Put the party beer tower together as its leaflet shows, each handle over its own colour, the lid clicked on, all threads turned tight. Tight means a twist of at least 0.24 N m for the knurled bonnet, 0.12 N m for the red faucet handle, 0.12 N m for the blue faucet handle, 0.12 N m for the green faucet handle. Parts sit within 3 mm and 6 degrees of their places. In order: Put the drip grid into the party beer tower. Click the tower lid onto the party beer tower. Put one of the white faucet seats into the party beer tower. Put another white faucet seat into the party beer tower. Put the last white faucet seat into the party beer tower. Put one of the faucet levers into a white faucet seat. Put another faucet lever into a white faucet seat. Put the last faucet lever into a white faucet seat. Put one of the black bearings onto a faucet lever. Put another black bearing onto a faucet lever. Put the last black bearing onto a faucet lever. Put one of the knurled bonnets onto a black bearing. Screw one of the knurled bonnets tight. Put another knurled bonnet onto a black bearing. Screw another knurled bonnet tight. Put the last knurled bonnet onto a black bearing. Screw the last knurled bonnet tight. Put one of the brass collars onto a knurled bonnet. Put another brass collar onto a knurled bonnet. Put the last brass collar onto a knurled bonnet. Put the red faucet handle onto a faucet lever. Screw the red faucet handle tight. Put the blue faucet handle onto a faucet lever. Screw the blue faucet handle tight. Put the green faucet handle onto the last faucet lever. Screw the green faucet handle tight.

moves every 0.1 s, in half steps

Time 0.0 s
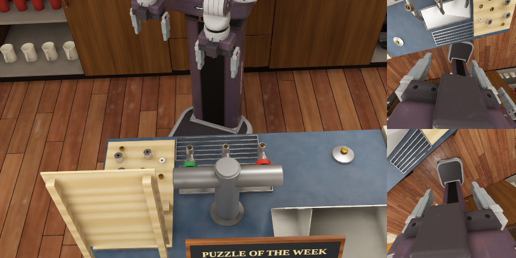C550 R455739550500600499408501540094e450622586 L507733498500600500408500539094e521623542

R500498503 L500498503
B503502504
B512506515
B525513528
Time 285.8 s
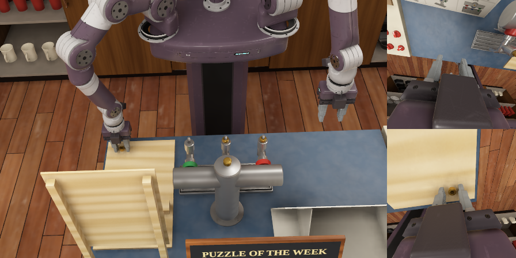C550 R417833505500600500400500500033e408707497 L588757468500600500400500501044e573641502

R498498501498500501467
hold
R501498502
hold
hold
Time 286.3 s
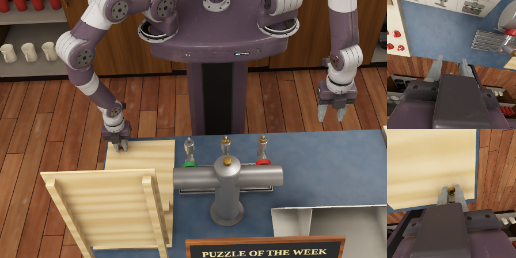C550 R417833505500600500400500500018e408707497 L588757468500600500400500501044e573641502

hold
R503478500
R506452498
R520430490
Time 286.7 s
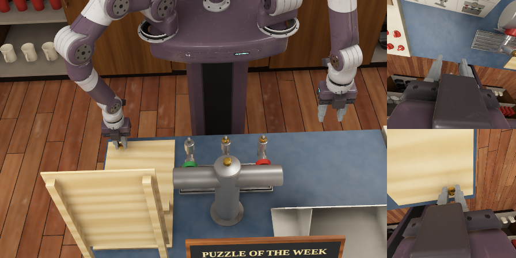C550 R418826504500600500400500500018e409702497 L588757468500600500400500501044e573641502

R535418480
R549418469
R559422462
R565426460
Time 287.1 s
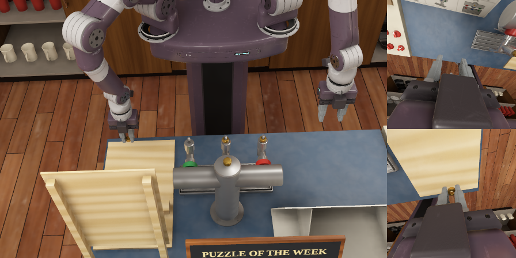C550 R429809497499600500400499500018e421685488 L588757468500600500400500501044e573641502

R566426458
R566428458500500497500
R566430458
R566430458
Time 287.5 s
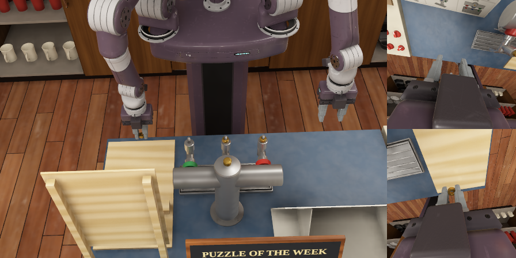C550 R444793487499600500400499501018e441668483 L588757468500600500400500501044e573641502

R565428457
R565428457502500499500
R564428455e569432514 Le498500501
R562430456500500500500e559438527
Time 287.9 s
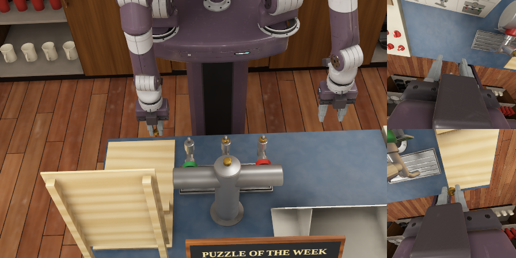C550 R459777477500600500400500501018e458653486 L588757468500600500400500501044e573641502

R562430459e554446537
R565430457e548452539
R568430454e541460534
R568440454e537472522 Le500500500
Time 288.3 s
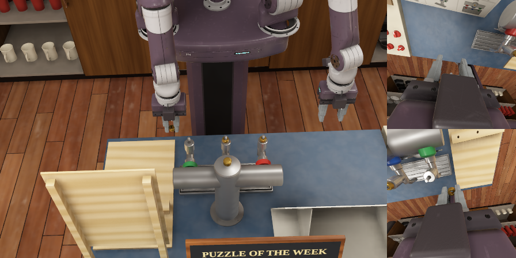C550 R473762467499600500400499501018e469642494 L588757468500600500400500501044e573641502

R566454454
R555474463
R539490475
R520498487
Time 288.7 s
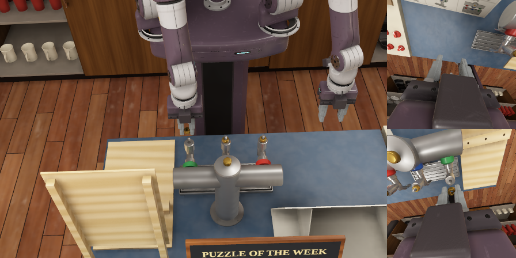C550 R484758460500600500400500500018e475641495 L588757468500600500400500501044e573641502

R508498497
hold
hold
R498500501
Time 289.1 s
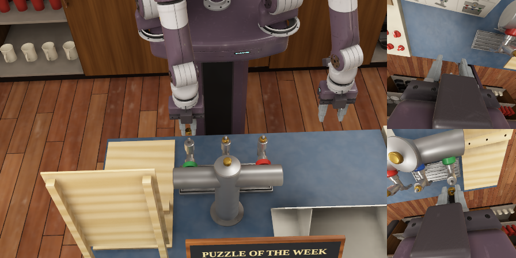C550 R484758460500600500400500500018e475641495 L588757468500600500400500501044e573641502

hold
hold
hold
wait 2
R498498504
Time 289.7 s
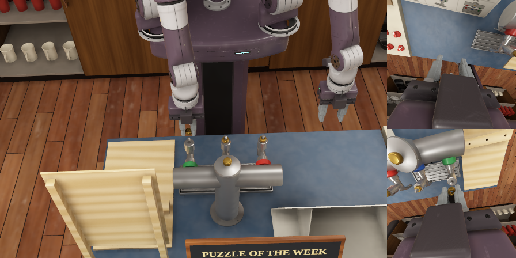C550 R484758460500600500400500501018e475641495 L588757468500600500400500501044e573641502

hold
R497498502
hold
hold
hold
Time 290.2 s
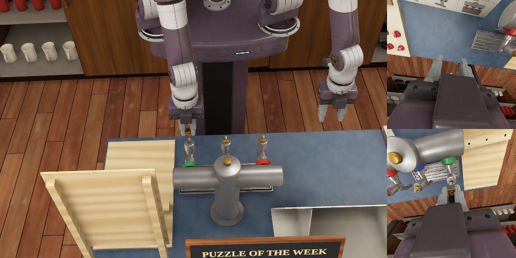C550 R484758460500600500400500501018e475641495 L588757468500600500400500501044e573641502

R498502501
R498506501
R500508503
R500510503
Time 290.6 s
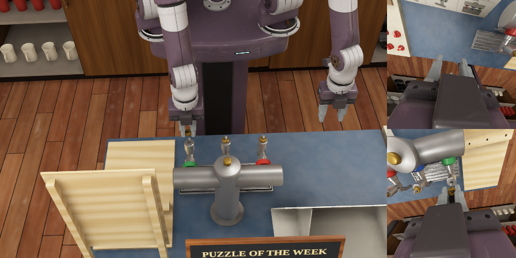C550 R484759460500600500400500501018e475642494 L588757468500600500400500501044e573641502

R498510501
R498508501
R498508501
R498510501
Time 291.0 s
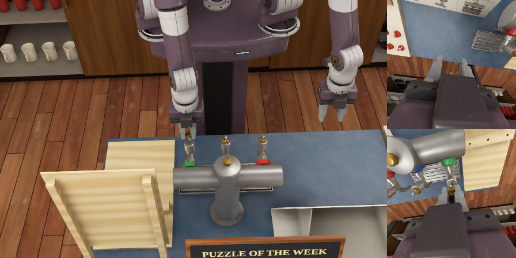C550 R484762460500600500400500501018e476643492 L588757468500600500400500501044e573641502

R498510501
R500510503
R500510503
R498508501
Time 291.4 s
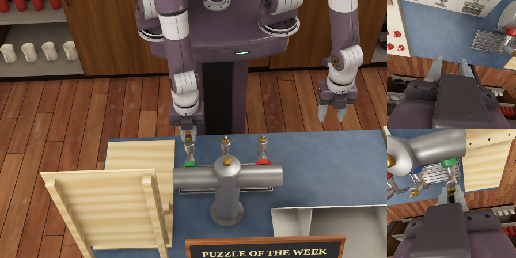C550 R484764460500600500400500501018e476645491 L588757468500600500400500501044e573641502

R498508501
R498510504
R498510504
R498510501
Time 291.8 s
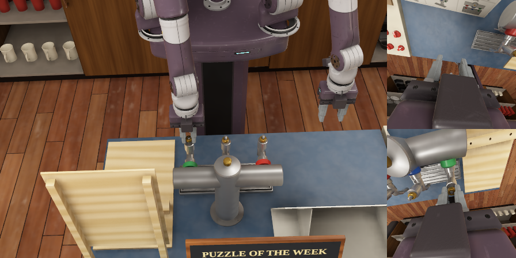C550 R484767460500600500400500501018e476647489 L588757468500600500400500501044e573641502

R498510501
R500508503
R500508503
R498510501
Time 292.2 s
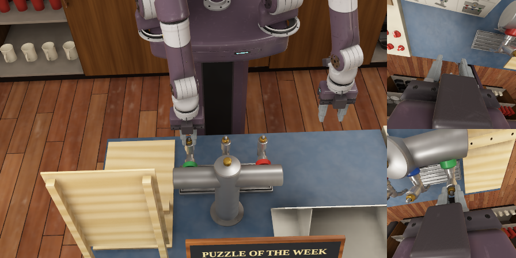C550 R484769460500600500400500501018e477648488 L588757468500600500400500501044e573641502

R498508501
R498498501
hold
hold
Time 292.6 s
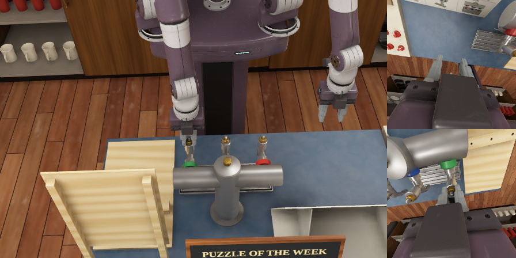C550 R484769460500600500400500501018e477649488 L588757468500600500400500501044e573641502

hold
hold
hold
R500498503500500500515
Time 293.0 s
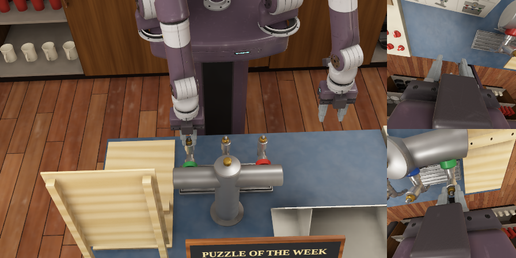C550 R484769460500600500400500501018e477649488 L588757468500600500400500501044e573641502

hold
hold
hold
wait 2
R497478502
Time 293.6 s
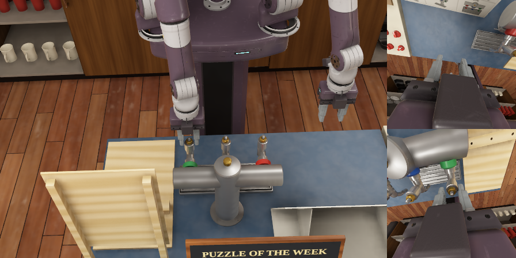C550 R484769460500600500400500501033e477648488 L588757468500600500400500501044e573641502

R493458498500500500515
R475456481
R451468462
R433492446
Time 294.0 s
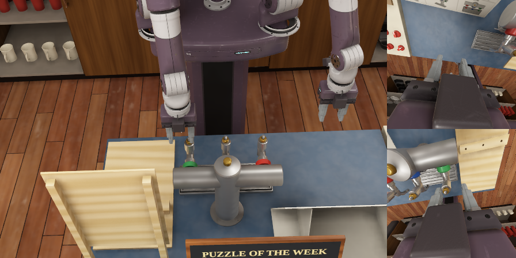C550 R477760454500600500400500500048e472644490 L588757468500600500400500501044e573641502

R425514439
R424528438
R424532438
R426538441
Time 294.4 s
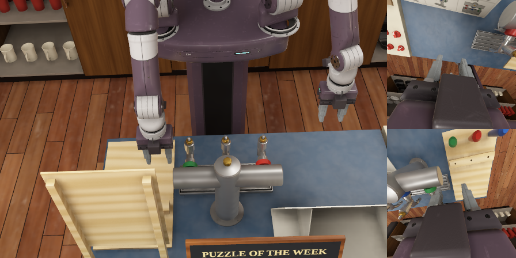C550 R461767440501600501400501500048e462652482 L588757468500600500400500501044e573641502

R427544442
R431552444
R435558446
R438564449
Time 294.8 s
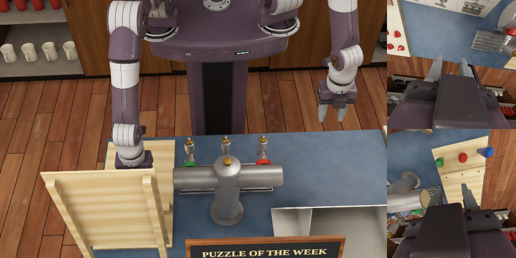C550 R446778428501600501400501500048e453666473 L588757468500600500400500501044e573641502

R440568453
R448574459
R459574466
R474562480
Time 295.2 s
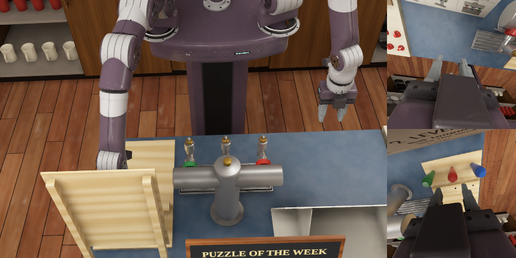C550 R436794419501600501400501500048e446685467 L588757468500600500400500501044e573641503

R487546490
R496524498
hold
hold
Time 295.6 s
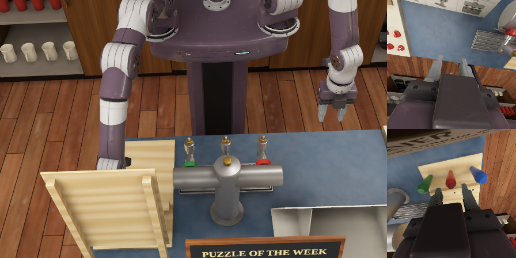C550 R435798418500600500400500500048e446692466 L588757468500600500400500501044e573641503

hold
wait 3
R500498500
hold
hold
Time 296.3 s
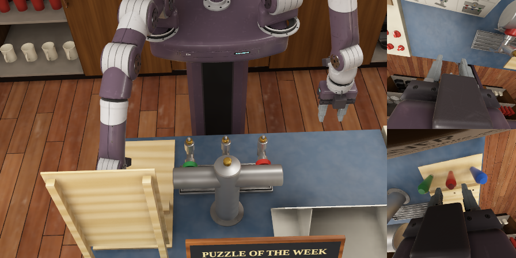C550 R435798418500600500400500500048e446692466 L588757468500600500400500501044e573641502

hold
R501514502
R503530500
R501536502
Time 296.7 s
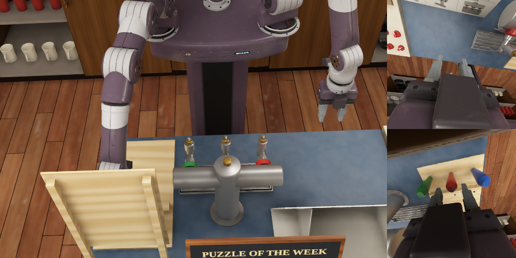C550 R435803418500600500400500500048e446695466 L588757468500600500400500501044e573641502

R501536502
R500532503
R500528503
R498516501
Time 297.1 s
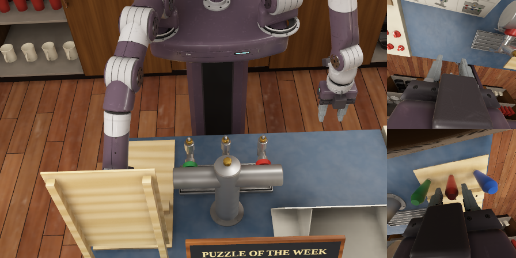C550 R435810418500600500400500500048e446703465 L588757468500600500400500501044e573641502

hold
R501498502
hold
hold
hold
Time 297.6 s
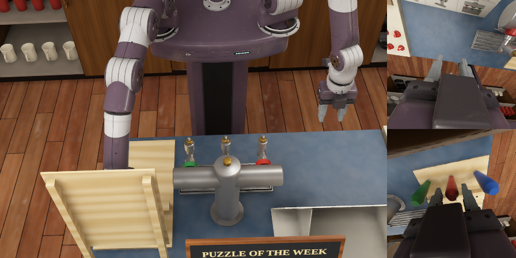C550 R435810418500600500400500500048e446703465 L588757468500600500400500501044e573641502

R500498503500500500460
R500498503500500500460
R500498503500500500463
hold
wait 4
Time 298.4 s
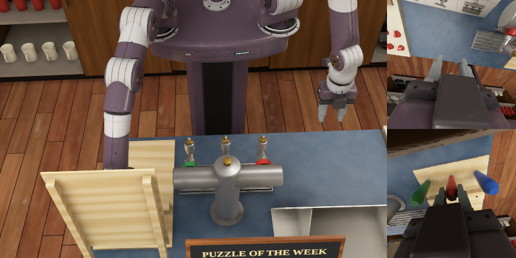C550 R435810418500600500400500500030e446703465 L588757468500600500400500501044e573641502

R500474500
R501448502
R505420504
R512402509500498500500
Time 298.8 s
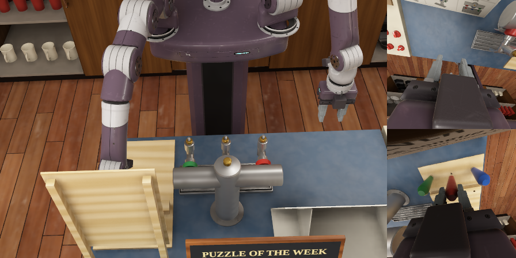C550 R436798418500600499400500500030e446693466 L588757468500600500400500501044e573641502

R523392510500486500500
R534394514502472499500
R543398520502462499500
R551404523503454500500
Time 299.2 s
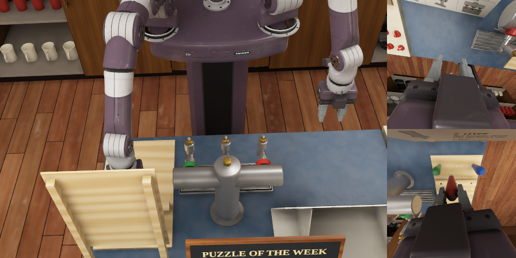C550 R444776421500600499402499478030e451672470 L588757468500600500400500501044e573641502

R560406525503450500500
R564408526502450499500
R566412530502450499500
R570418532502448499500
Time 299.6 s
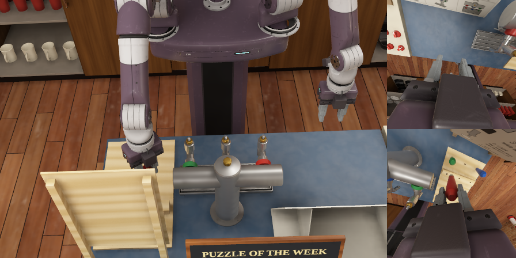C550 R458757427499600499417499444030e459655478 L588757468500600500400500501044e573641502

R579426533502446499500
R584434536503446500500
R589444537503448500500
R594454539502448499500
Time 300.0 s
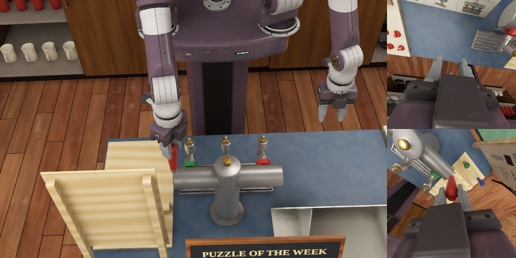C550 R476744434499600500445499416030e469644487 L588757468500600500400500501044e573641502

R598464541502446499500
R599472542502448499500
R599478542500450497500
R602482543500450497500
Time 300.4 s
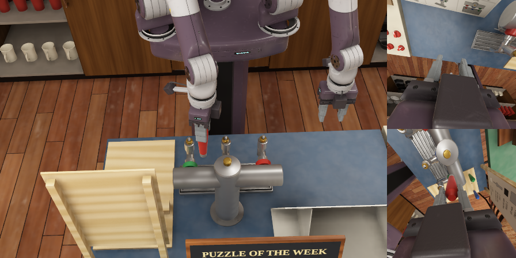C550 R498738443499600499481499402030e478639495 L588757468500600500400500501044e573641502

R602484543502450499500
R602484543502450499500
R602486543502450499500
R603486541500450497500
